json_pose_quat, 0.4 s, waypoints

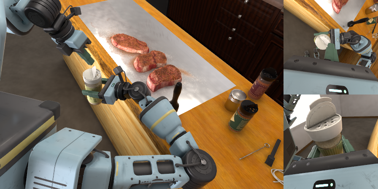R 412 -142 143, 9 97 -21, 100 -10 0, 61. L 402 -162 284, 22 -40 -89, -38 -88 30, 0. Camera -96 -426 743, 65 10 -75, 22 -97 7
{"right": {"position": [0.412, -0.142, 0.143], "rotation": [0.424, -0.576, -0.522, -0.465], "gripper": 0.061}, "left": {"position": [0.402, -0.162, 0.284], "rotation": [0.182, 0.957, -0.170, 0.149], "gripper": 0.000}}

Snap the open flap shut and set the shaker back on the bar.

{"right": {"gripper": 0.051}, "left": {"position": [0.403, -0.152, 0.265]}}
